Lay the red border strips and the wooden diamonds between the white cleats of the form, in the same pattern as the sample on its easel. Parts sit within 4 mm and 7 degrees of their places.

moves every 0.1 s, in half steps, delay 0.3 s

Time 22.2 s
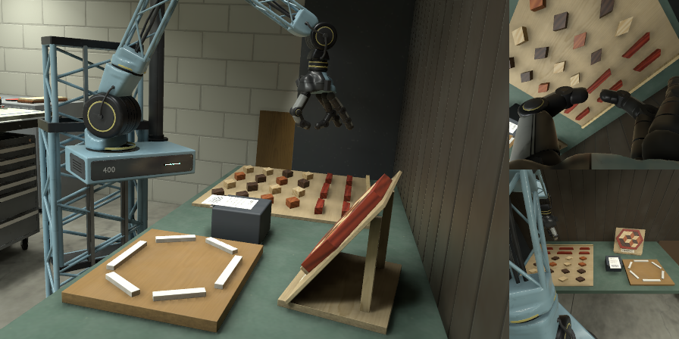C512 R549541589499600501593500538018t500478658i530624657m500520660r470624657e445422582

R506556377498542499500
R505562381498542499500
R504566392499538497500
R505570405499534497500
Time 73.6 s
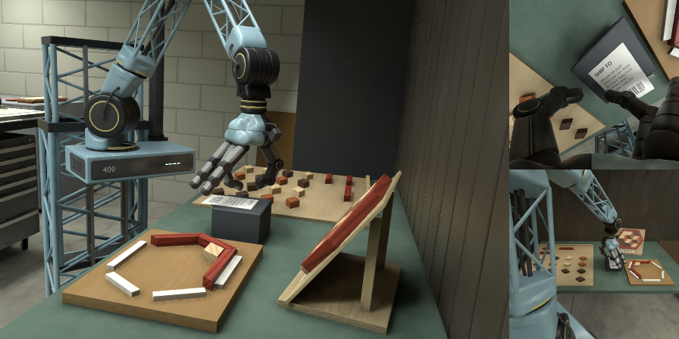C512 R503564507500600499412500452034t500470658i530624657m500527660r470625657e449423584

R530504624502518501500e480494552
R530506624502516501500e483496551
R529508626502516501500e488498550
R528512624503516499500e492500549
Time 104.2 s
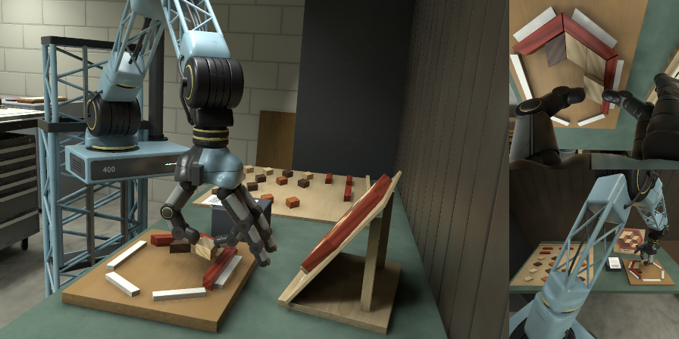C512 R484574433500600501597500476026t500474658i530608669m500523660r470608670e444443523

R500510500
R502510501
R501510503
R502512501
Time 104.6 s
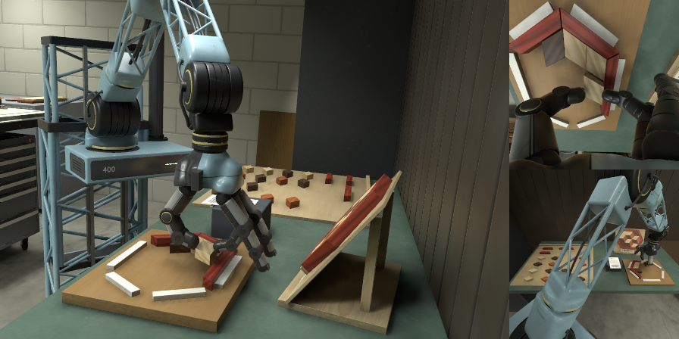C512 R484576432500600501597500476026t500474658i530608669m500523660r470608670e444445522

R502512501
R500508500
R499504502
R499502502
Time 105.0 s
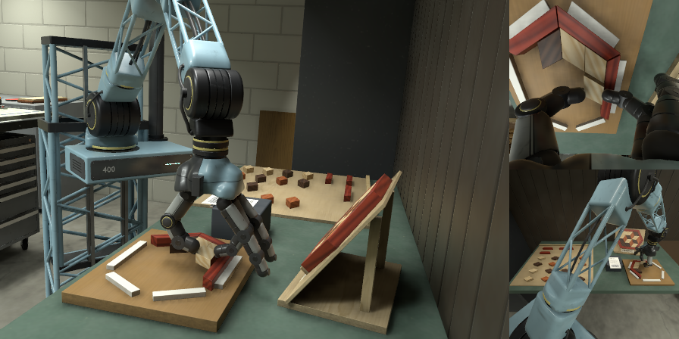C512 R484578432500600501597500476026t500474658i530608669m500523660r470608670e445445521

hold
hold
Rt500501499m500499500
Rt500500499m500499500
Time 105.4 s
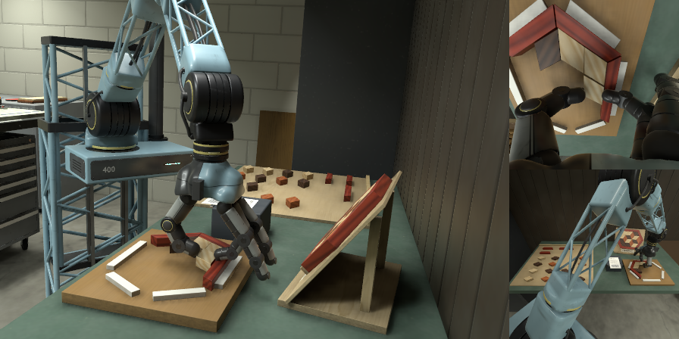C512 R484579433500600501597500476026t500474658i530608669m500523660r470608670e445446521

Rt500499500m500501500
Rt500499500
Rt500498500m500502500
Rm500503500
Rt500497500m500504500
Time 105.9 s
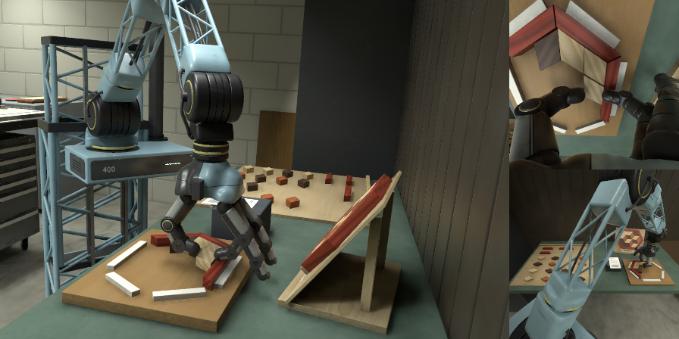C512 R484579433500600501597500476026t500473657i530608669m500523660r470608670e445446521

Rm500504500
hold
Rm500503501
Rm500502501
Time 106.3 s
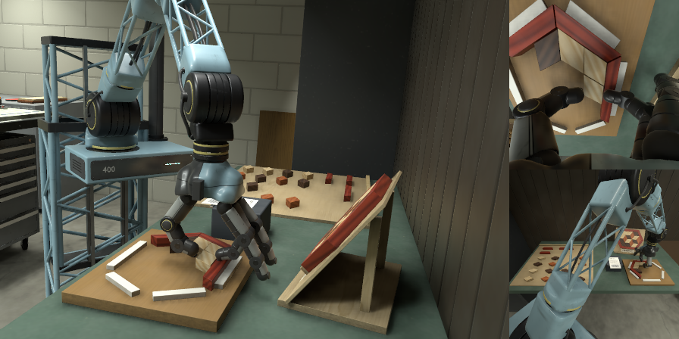C512 R484579433500600501597500476032t500471657i530608669m500526660r470608670e445446521

hold
Rm500501501
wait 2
R501484503m500500501
R502466510i500517488r500517487
R508450539500504500500t500501501m500499500r500514489
R517450572500508500500t500501500r500512490
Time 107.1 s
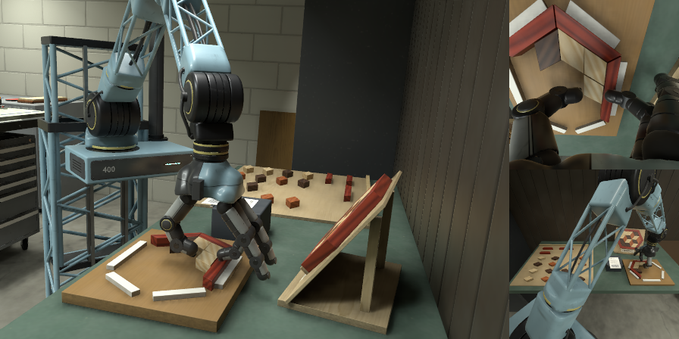C512 R484579433500600501597500476035t500469657i530608669m500528660r470608670e445446521

R526456600499514502500t500501500
R528468615499518502500
R527478621502520501500
R527484623502520501500r500501499
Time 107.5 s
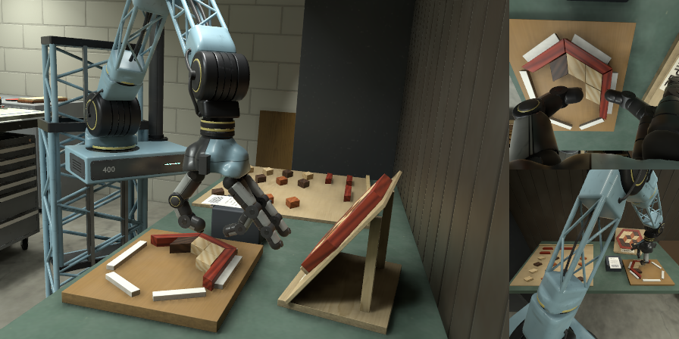C512 R487569443501600500596499472034t500470658i530624658m500528661r470623659e443439529

R528490624502520501500
R530494624502522501500
R530496624502522501500
R528498624502520501500
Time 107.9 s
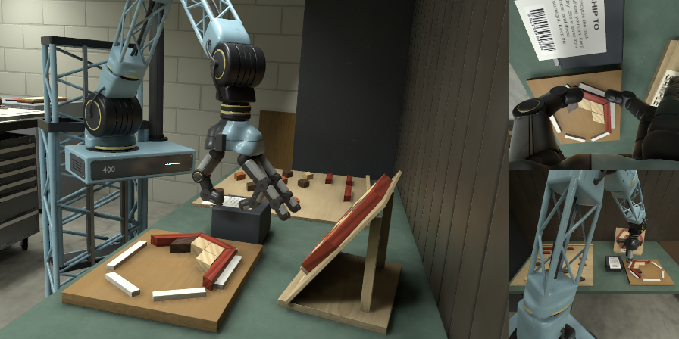C512 R494565472500600500590500456034t500470658i530624657m500528661r470624657e441427550

R528500624502520501500e492480565
R528502624502520501500
R529504622500520500500
R529504622500520500500
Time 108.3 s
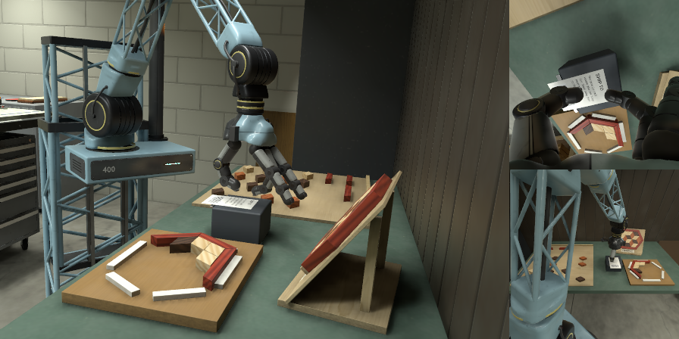C512 R501564498500600500582500443034t500470658i530624657m500528661r470625657e439422564

R528508624502520501500
R529512622502520501500
R526518614503518499500
R523522603503514499500
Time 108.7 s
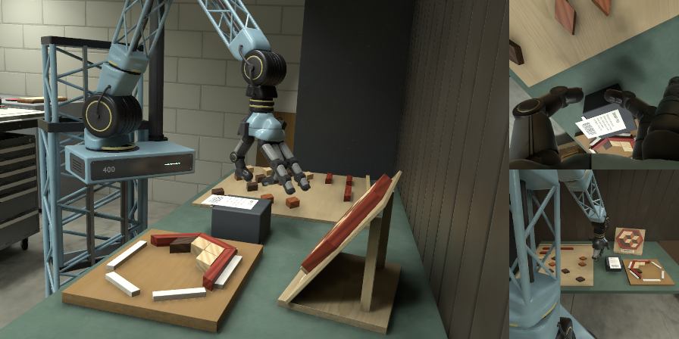C512 R507565520500600499573500432034t500470658i530624657m500528661r470625657e437420573

R519528582
R514534560500502500500
R507532532500502500500
R501526512
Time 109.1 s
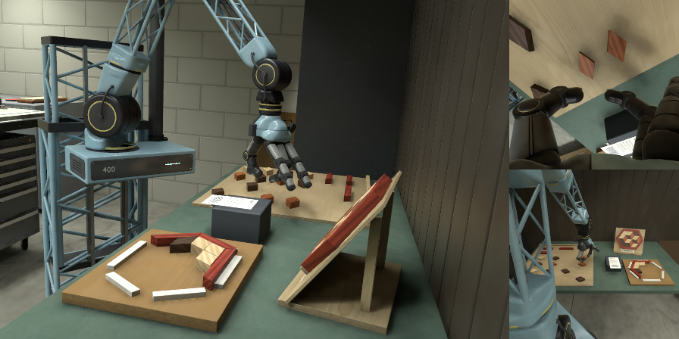C512 R513570545500600500565500424034t500470658i530624657m500528661r470625657e439420582

R499514502
R500506500
R500500500
hold
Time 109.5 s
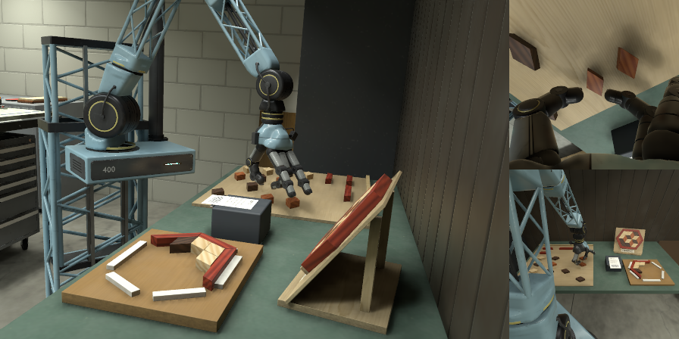C512 R514575549499600499564500423034t500470658i530624657m500528661r470625657e442421583

hold
R498512499
R499524497
R501528498
R501524498501502498500
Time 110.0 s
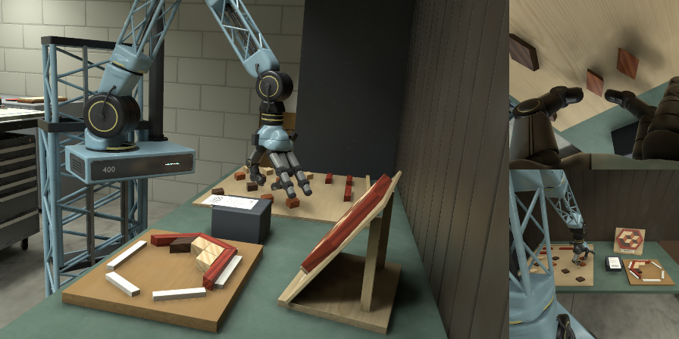C512 R514576550500600500564500423034t500470658i530624657m500528661r470625657e443421582

R498518499
R499514497
hold
R500502500
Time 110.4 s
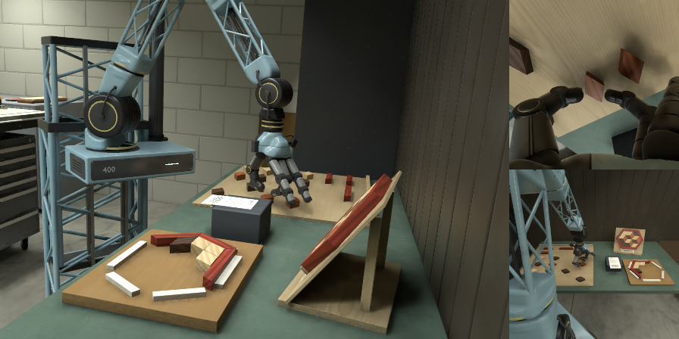C512 R514581549500600500564500423034t500470658i530624657m500528661r470625657e447423581

hold
Rt500503500m500496499
Rt500505500m500494499
hold
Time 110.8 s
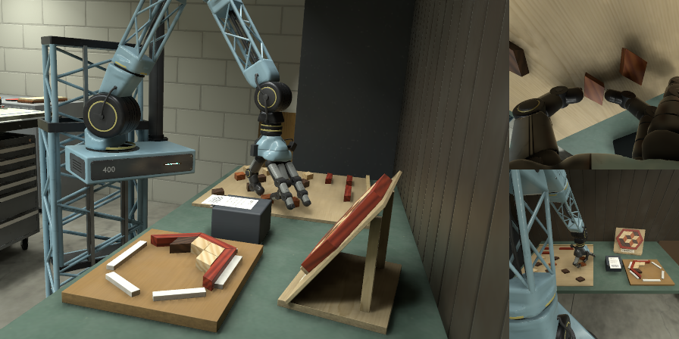C512 R514583549500600500563500423034t500470658i530624657m500528661r470625657e448424581

Rm500495500
Rt500499500m500499500r500500501
Rt500500499i500497502m500497499r500496504
Ri500495505m500497498r500493506
Rt500502499i500493506m500496499r500493506
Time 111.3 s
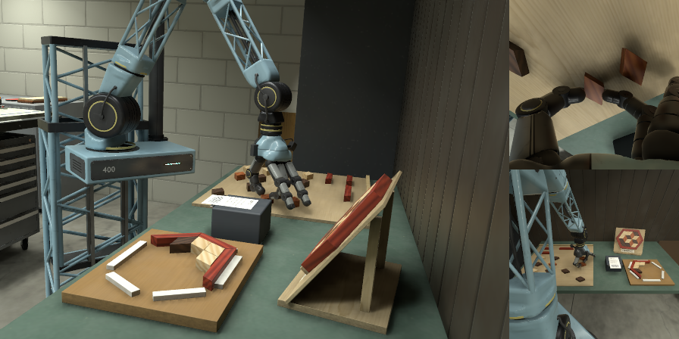C512 R514583549500600500563500423026t500474658i530624657m500523660r470625657e448424581

Ri500492506r500492506
Rr500492506
Ri500495503
R500490500i500494504r500495503
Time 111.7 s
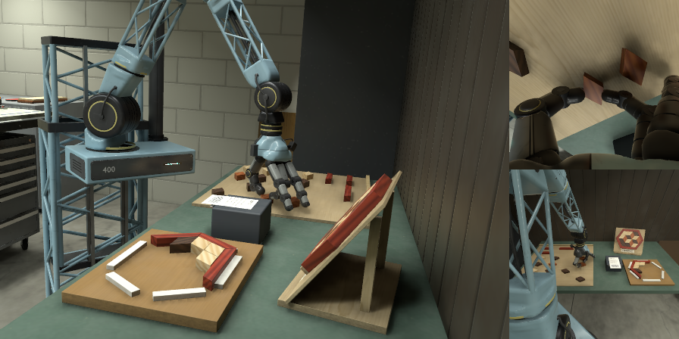C512 R514583549500600500563500423026t500473658i530617664m500522660r470617663e448424581

R500474500t500503499
R494452489500504500500r500497502
R487434467500510500500
R476430438500522500500
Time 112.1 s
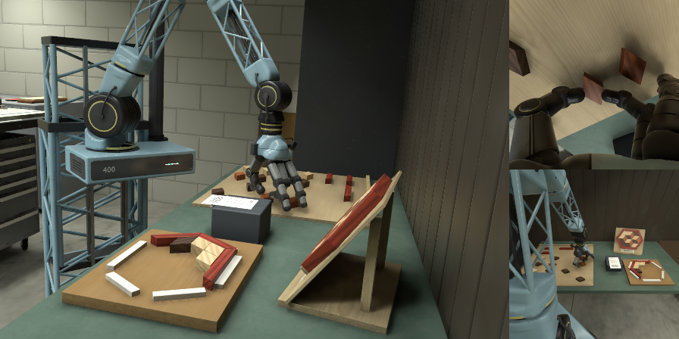C512 R514580549500600500563500423026t500473658i530609669m500522660r470609668e446423581

R467442410502534501500
R460460391502542501500e481494484
R459472384501546503500
R457480385499550502500
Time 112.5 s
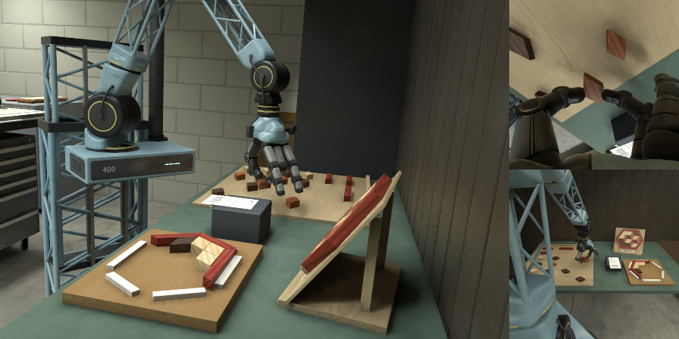C512 R509567537501600500551500414026t500473658i530608669m500522660r470608670e436419580

R456488382499550502500
R454494381499550502500
R456496380497550501500
R458498381498548499500
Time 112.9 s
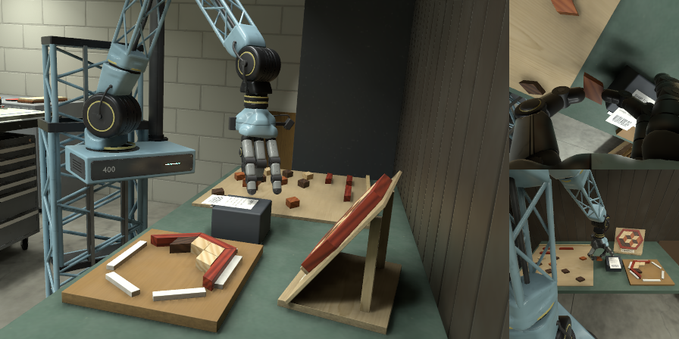C512 R501563516500600501522501402026t500473658i530608669m500522660r470608670e435419577

R456500382498548499500
R456504382499550502500
R456506382499550502500
R458506381498548499500
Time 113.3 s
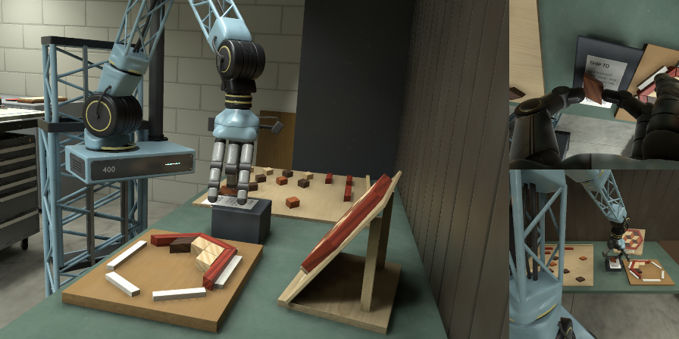C512 R490562488501600501482501402026t500473658i530608669m500522660r470608670e441423566

R456510382498548499500
R458514388497544501500e539540439
R460520395499536502500e537544440
R468526412498526499500
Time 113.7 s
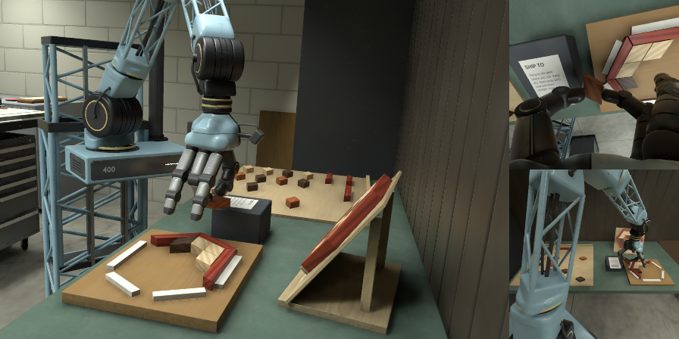C512 R482563466500600501452501412026t500473658i530608669m500522660r470608670e446427557

R475534435498514499500
R485536460498506499500
R495532482
R497522496
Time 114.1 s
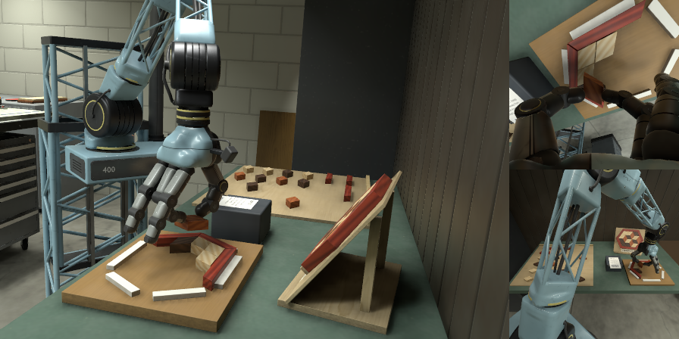C512 R473569445500600501432501427026t500473658i530608669m500522661r470608670e454438541

hold
hold
hold
hold
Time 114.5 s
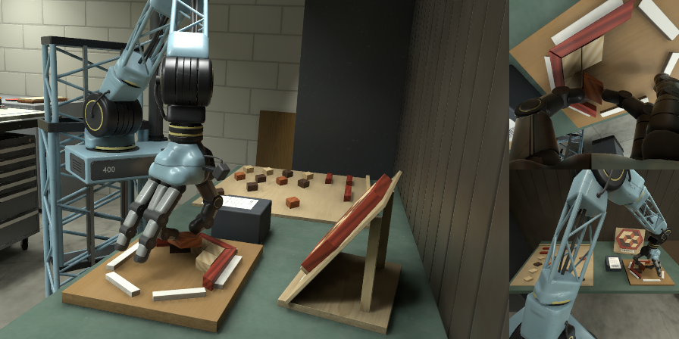C512 R472574442500600501431501428026t500473658i530608669m500522661r470608670e455441537

R500500500
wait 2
R502502501
R501506503
R500510504
R501510503500502500500
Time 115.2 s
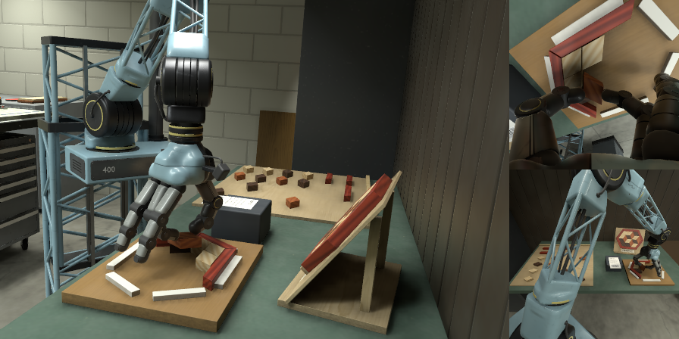C512 R472574442500600500431501427026t500473658i530608669m500522661r470608670e455441538

R502510501
R502510501
R501510503
R503510504
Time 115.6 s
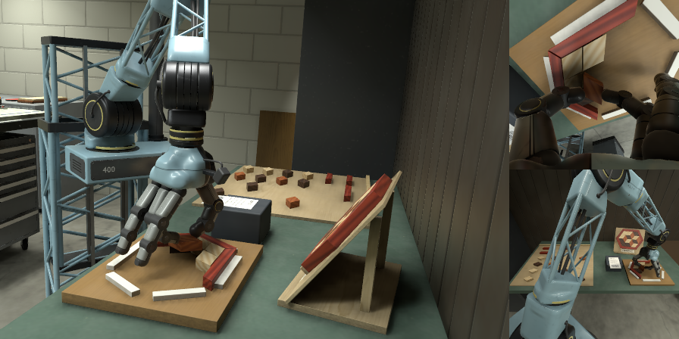C512 R472576443500600501431501428026t500473658i530608669m500522661r470608670e455441537

R503510504
R501510503
hold
hold
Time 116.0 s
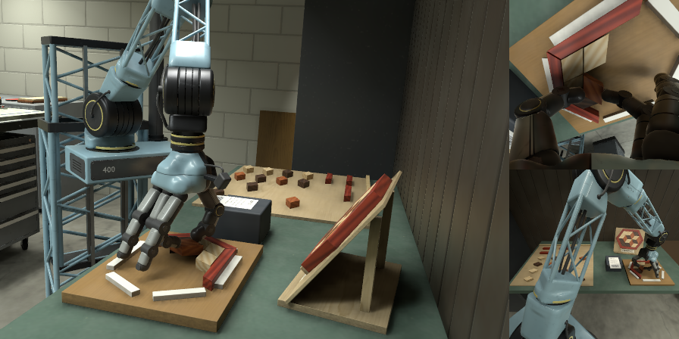C512 R473578443500600501431500428026t500473658i530608669m500522661r470608670e456442537

R500500500
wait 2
Rt500501500m500498499
Rt500500501m500499500
Rt500499500m500501500
hold
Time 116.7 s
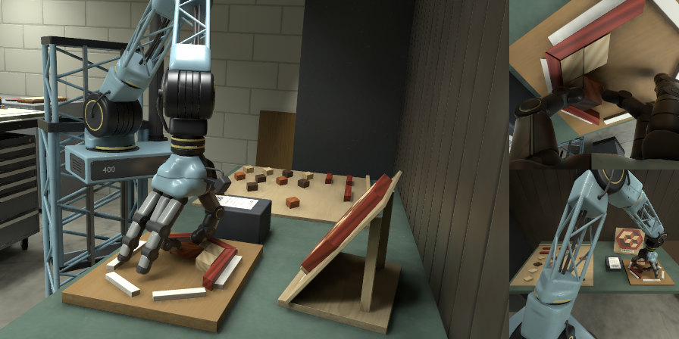C512 R473579444500600501431501428026t500473658i530608669m500522661r470608670e456442537

Rt500498500m500502500
Rt500498500m500502500
Rt500496500m500504500
hold
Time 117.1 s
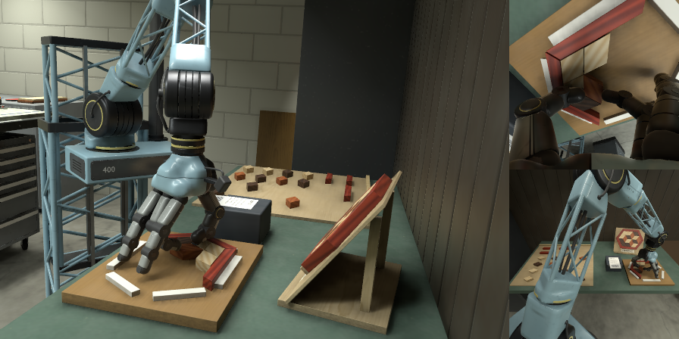C512 R473579444500600501431501428027t500473658i530608669m500523661r470608670e456442537

hold
Rt500499500i500505496m500502500r500505496
Rt500501500i500507495r500507495
Ri500509494r500509494
Ri500509494m500500499r500509493
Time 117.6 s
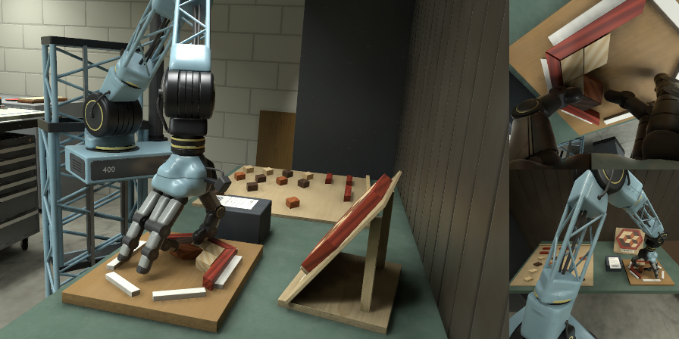C512 R473579444500600501431501428035t500469658i530609669m500527661r470609669e456442537

Ri500508494r500508494
Ri500505495r500506495
R499490502i500503497r500504497
R499472506i500504496
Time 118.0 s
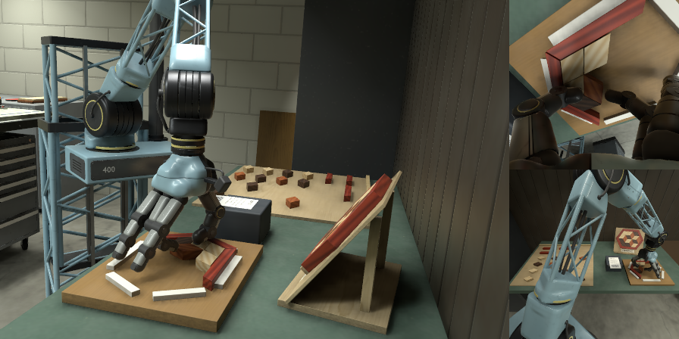C512 R473579444500600501431500428035t500470658i530621660m500528660r470620661e456442537

R500456529500502500500t500501500i500503497m500499500r500503497
R502448563500506500500i500503497r500502498
R504452597500512500500r500502498
R504462619500518500500i500503497r500503497
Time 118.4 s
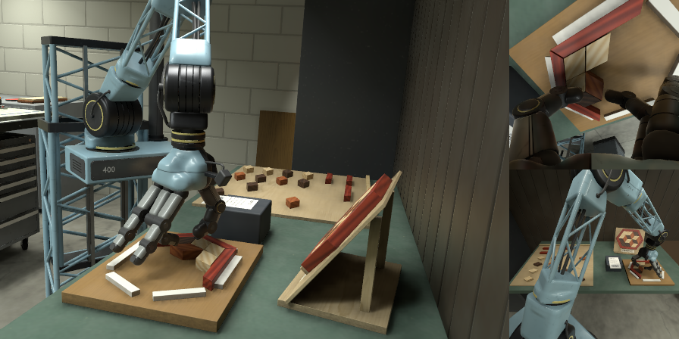C512 R473574446500600501430501428034t500470658i530620661m500528660r470623659e455439540

R502474629501520503500i500503497
R503484631501520503500i500503497
R505490632502520501500i500503497
R504494630502520501500
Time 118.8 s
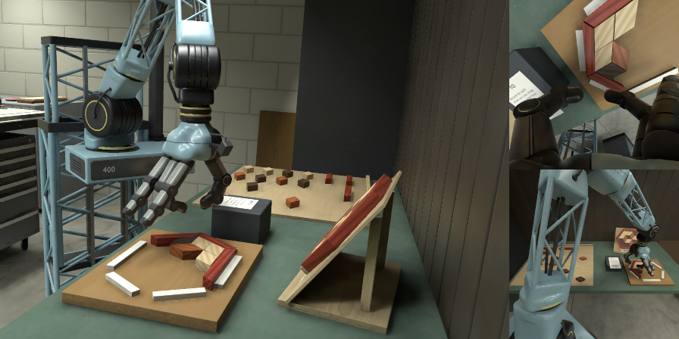C512 R474566466501600500424501436033t500471658i530618663m500527660r470622659e449430554

R504496628502520501500e436464561
R504500628502520501500e433468553
R503500627502520501500i500506495e435474549
R503502627502520501500e436478543
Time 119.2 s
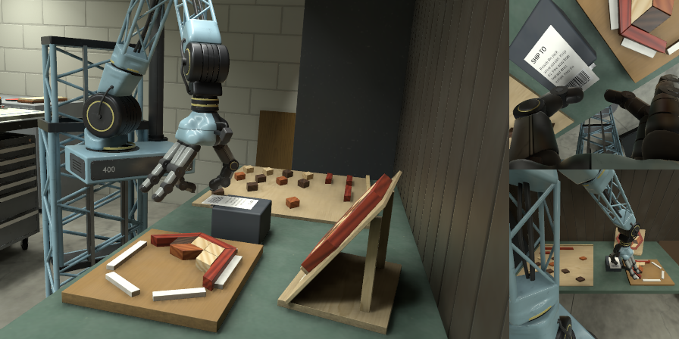C512 R475564496501600499414500449033t500471658i530616665m500527660r470622659e435419575

R504504628502520501500
R504508628502520501500i500505496
R504512630502520501500i500505496
R502518623502518501500i500505496
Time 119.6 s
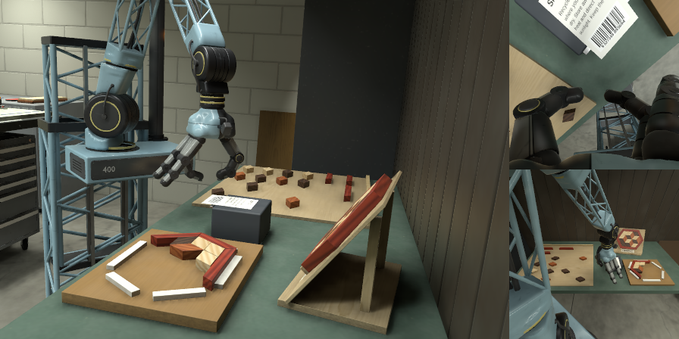C512 R477565523500600499407500463033t500471658i530618663m500527660r470622659e421414585

R501524611502514501500i500504496
R503530588502508501500
R502534563503504499500
R503534532503502499500
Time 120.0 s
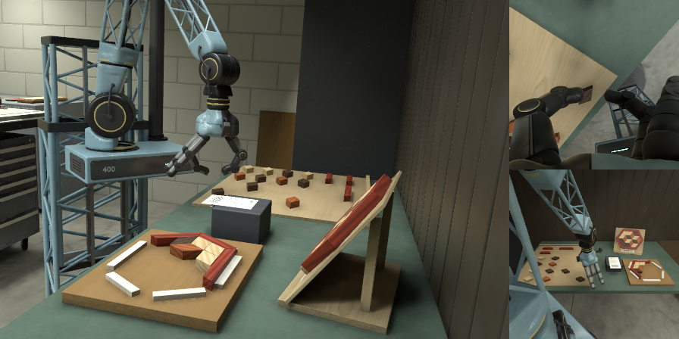C512 R478568549500600499403500476033t500471658i530623659m500527660r470622659e412412588

R499528511
R500514500
hold
hold
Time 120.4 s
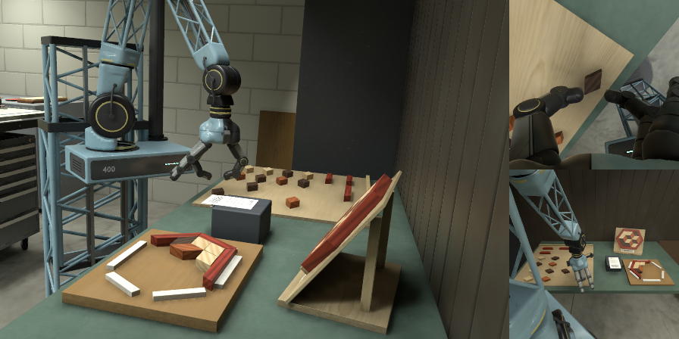C512 R478575557500600500403500478033t500471658i530624657m500527660r470622659e418413591

hold
hold
hold
R502512501
R503524504
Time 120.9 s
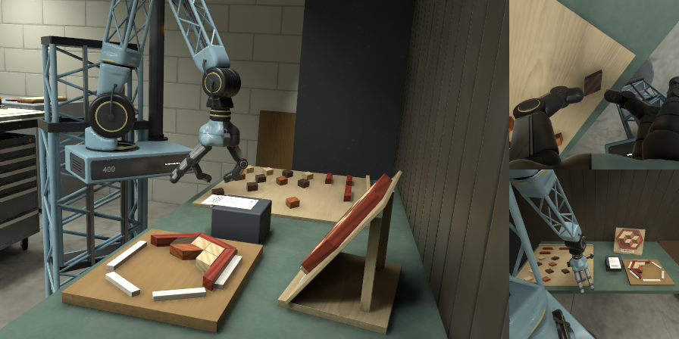C512 R478576557500600500403500478033t500471658i530625657m500527660r470622659e418413591

R503530504500502500500
R501524503
R500518500
R500514500
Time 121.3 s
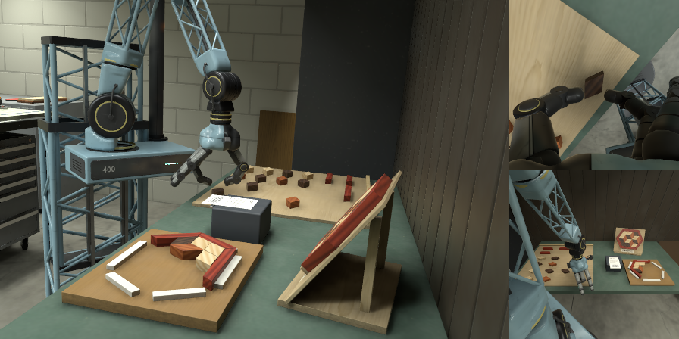C512 R479579558500600500403500478033t500471658i530625657m500527660r470622659e422414591

R500508500
hold
hold
Rt500502500m500499501r500502498
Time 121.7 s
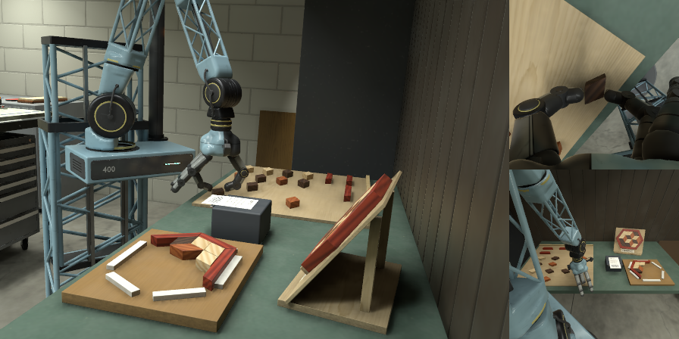C512 R479583558500600500402500479033t500471658i530625657m500527660r470622659e427415592

Rt500505500m500495501
Rm500495500
Rt500504500m500494500
Rt500499499m500498499
Rt500501499i500495504m500496498r500500499
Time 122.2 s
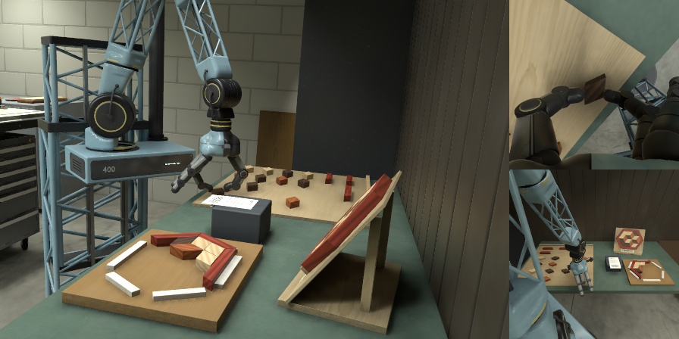C512 R479583558500600500402500479027t500474658i530625657m500524661r470621660e428415592

Rt500501498i500493506r500498502
Rt500503499i500493506r500497502
Ri500493505r500498501
Ri500492506r500499501
Rt500502499i500493505
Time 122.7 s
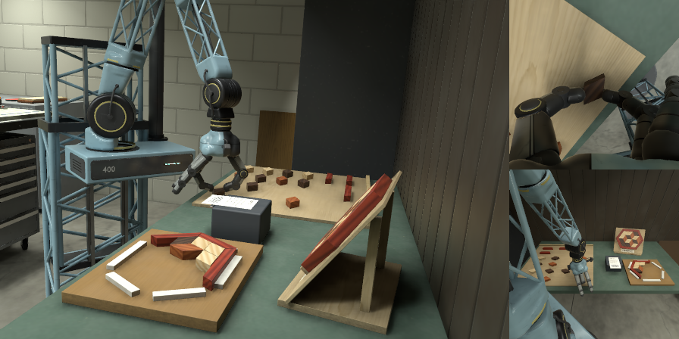C512 R479583558500600500402500479026t500473658i530620661m500523660r470618663e427415592

R500498500i500494504
R498482499
R498462495
R498438471500502500500
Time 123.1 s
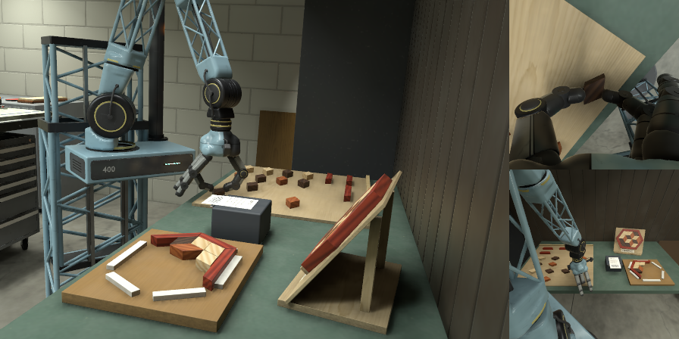C512 R479583558500600500402500479026t500473658i530610668m500523660r470615665e427415592

R499428440500506500500
R501436408500510500500
R499452385500512500500
R498468371499514502500
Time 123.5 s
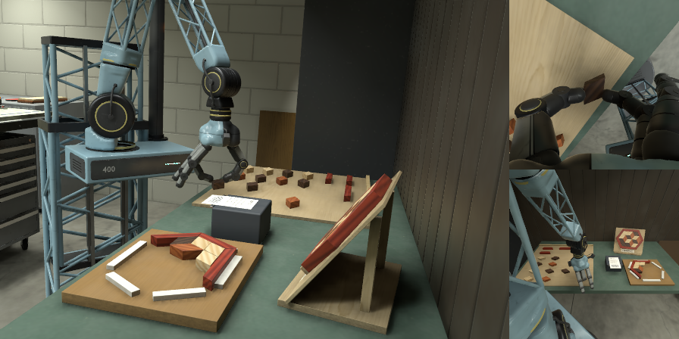C512 R479571552500600500402500480026t500473658i530608669m500523660r470616665e415412589

R497478369499516502500
R497486369497516501500
R498490367497516501500e579522477
R498494367498516499500
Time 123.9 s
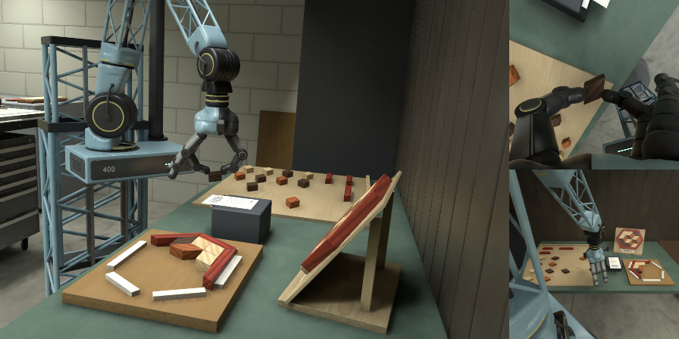C512 R478563527500600501401500490026t500473658i530608669m500523660r470616665e419413585

R500498368498516499500
R498500367498516499500
R498502367497514501500
R497504369497514501500
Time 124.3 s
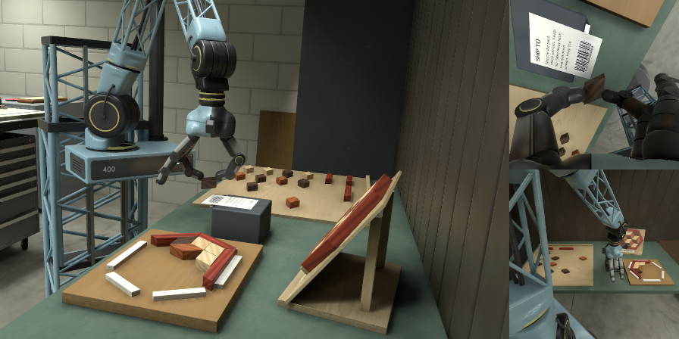C512 R477562502500600501400500500026t500473658i530608669m500523660r470616665e431417581

R497504369498516499500
R495508368498516499500
R497512369498516499500
R498518376498514499500
